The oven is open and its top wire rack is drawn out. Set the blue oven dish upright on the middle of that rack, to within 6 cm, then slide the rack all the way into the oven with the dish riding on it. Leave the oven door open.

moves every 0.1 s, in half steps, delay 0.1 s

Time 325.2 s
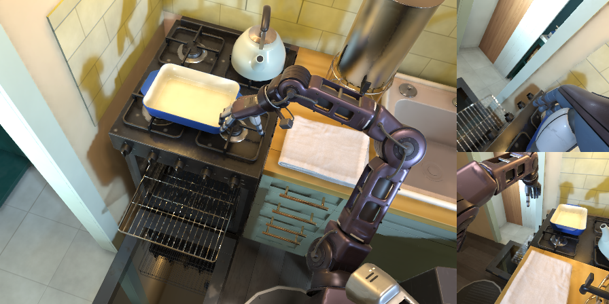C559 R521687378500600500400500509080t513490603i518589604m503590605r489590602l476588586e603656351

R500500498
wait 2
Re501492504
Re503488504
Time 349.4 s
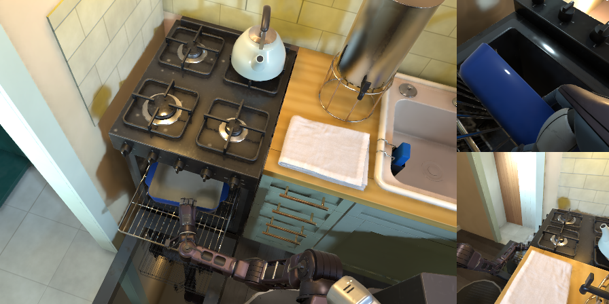C559 R480825383501564577488424563025t514509605i517556604m504536599r490547602l477552591e547806312

R502492486t499486498i500522501m497532506r500528501l499522501
R502494488t499492499i501515500m499528505
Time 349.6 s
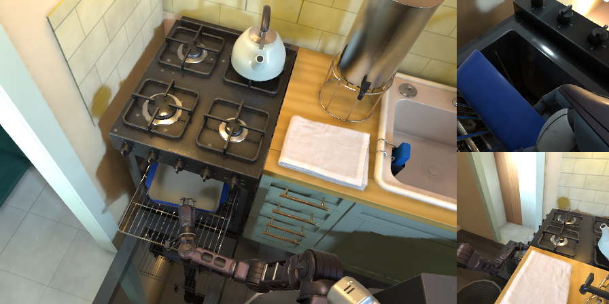C559 R480824382501564577488424563044t513503604i517568606m502552603r489562603l477563593e547806311

R500490486t499499500i501507500l501511499
R501480476t501502501m501511501r500504499
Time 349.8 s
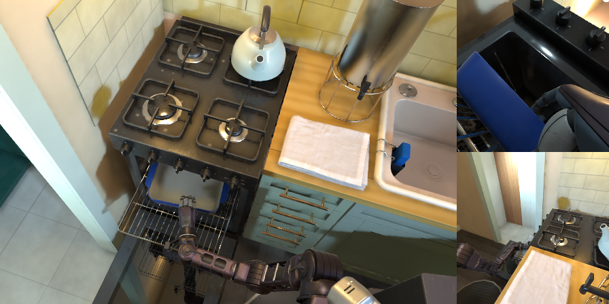C559 R480823380501564577488424564058t513500604i517575605m502567605r489574603l477573592e547806310

R499466466t500503500m501507500l500504499
R500458456t500502500m501505500
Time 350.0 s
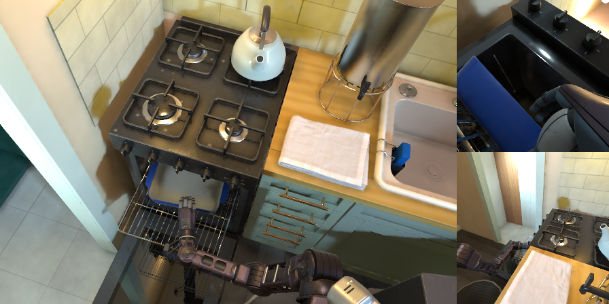C559 R480820377501564577488424564058t513502605i518575606m503572605r489575602l477575591e548807308

R495458450498500500500t500505500i500496500m501495500r500495500l500495500e501500476
R478472445492498501500t500506500m501495500e490496487
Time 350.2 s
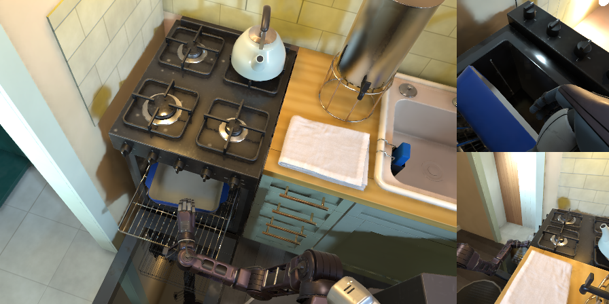C559 R479815372501565576488424564056t513504604i518574606m503572605r489574602l477574591e548807305

R459488437486496500500i500496500m500495500r500495500l500494500e474490488
R446502429478496501500t500505500i500496500m500495500r500495500l500495500e462484491
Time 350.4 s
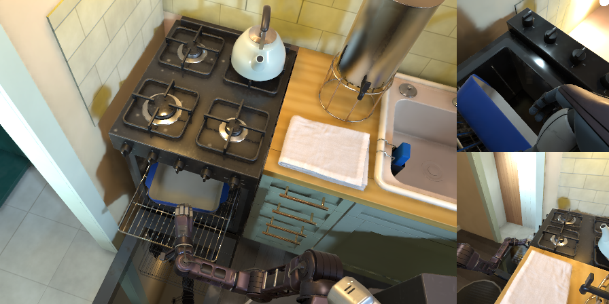C559 R474814363500570572487429569048t513509604i518571606m503568605r489569602l477569592e546806304

R437508424474494504500t500505500i500496500m500495500r500495500l500495500e454478486
R434512422474494504500t500505500i500496500m500495500r500495500l500495500
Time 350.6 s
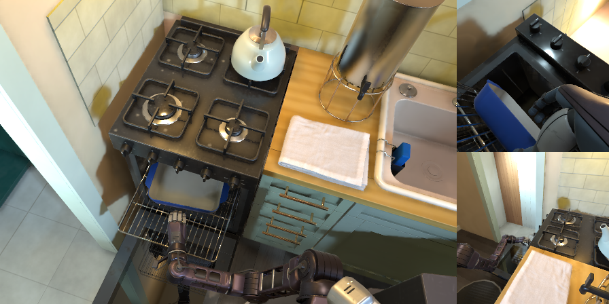C559 R467816355497576565486436575042t513512604i517568606m503564605r489566602l477565592e541804303

R434514422474494502500t500504500i500495500m500495500r500495500l500495500
R434516422472494502500t500504500i500495500m500495500r500495500l500495500
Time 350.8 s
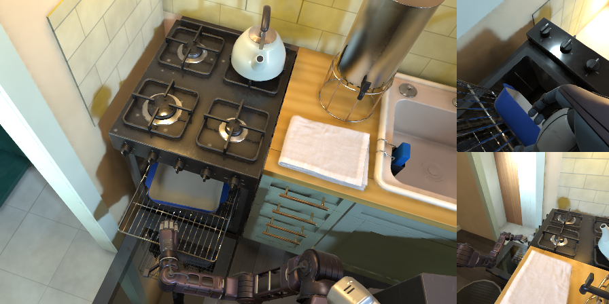C559 R459818347496582557485443581036t513514604i517565606m503561605r489563602l477562592e535800298

R440522430474494504500t500504500i500494500m500495500r500495500l500495500
R456540448480494503500t500504500i500494500m500495500r500495500l500495500
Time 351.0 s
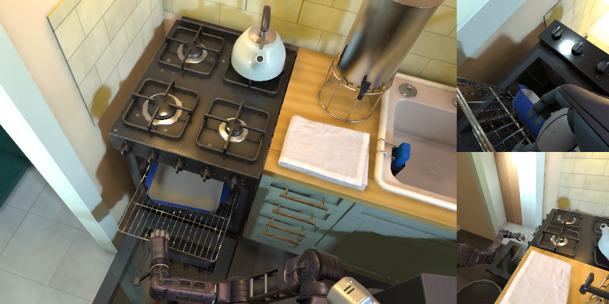C559 R454820341494586551485449585032t513516604i517562606m503559605r489560602l477560592e530796295

R473560467488496502500t500504500i500494500m500495500r500495500l500495500e479484507
R488572486t499504500i500494500m500495500r500495500l500495500e486490526
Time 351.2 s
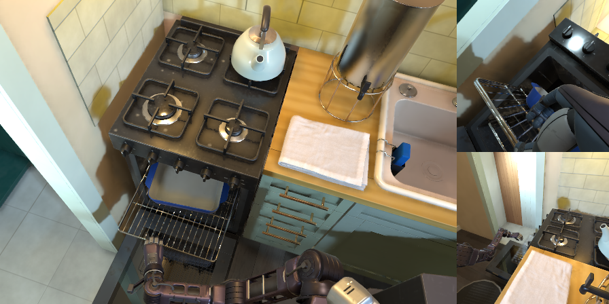C559 R451826337493588547483453587026t513518604i517558606m503556605r489557602l477556592e527794295

R498572498t499504500i500494500m500495500r500495500l500495500e486490530
R500558502t500505500i500494500m500495500r500495500l500495500e487490522
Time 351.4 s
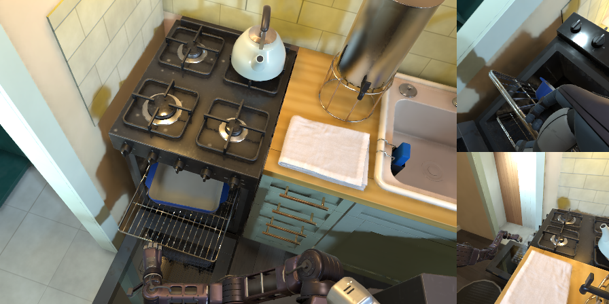C559 R451834337493588546483453587020t512521604i517555606m503553605r489554602l477553592e525793298

R502542502t500505500i500493500m500495500r500495500l500495500e488490516
R502522500t500505500i500493500m500495500r500495500l500495500
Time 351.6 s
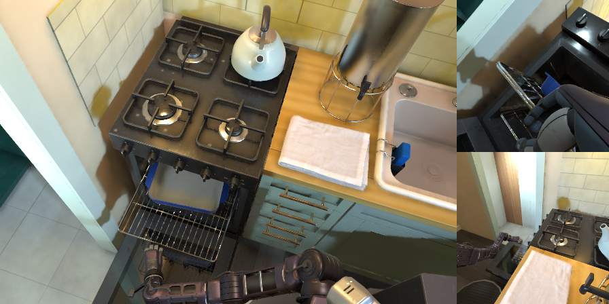C559 R451839337493588546483453587014t513524605i517551606m504549605r489551602l477550592e524792300

Rt500505500i500493500m500495500r500495500l500495500
Rt500505500i500493499m500495500r500495500l500495500
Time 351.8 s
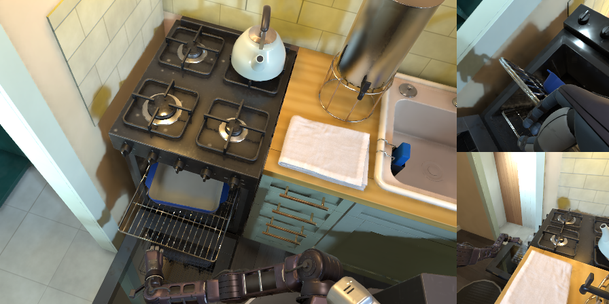C559 R451840337493588546484453587005t513527605i518546606m503546605r489547602l476546592e524792300

Rt500505500i500495499m500495500r500495500
Rt500505500r500496500
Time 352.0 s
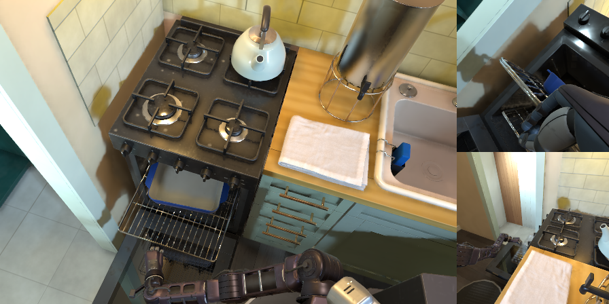C559 R451840337493588546483453587001t513529605i517542605m503543606r489545602l476544592e524792300

Rt500505500
R500500498t500506500
